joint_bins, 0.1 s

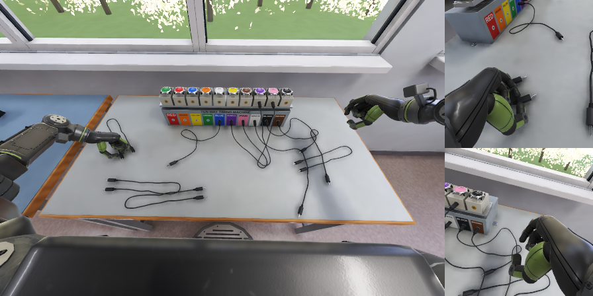R joints 111 92 -111 106 93 -43 29, 470 -412 191, 14 40 -90, 98 -17 8, 13, tips 17 27 106, 17 67 108, 6 43 74, -10 40 66, -21 39 60. L joints 53 63 -66 50 127 -80 -67, 426 450 0, -34 -26 -90, -65 76 2, 4, tips 18 -32 107, 19 -58 107, 6 -44 64, -10 -41 57, -22 -41 52. Torso joints 449. Base. Head 1 56. Camera 94 2 556, 56 1 -83, 2 -100 0

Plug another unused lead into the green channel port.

128 128 128 128 128 128 128 35 128 128 128 128 128 128 128 128 128 128 128 128 128 128 128 128 128 128 128 128 128 128 36 128 128 128 128 126 128 128 128 130 128 128 130 128 128 130 128 128 128 128 128 128
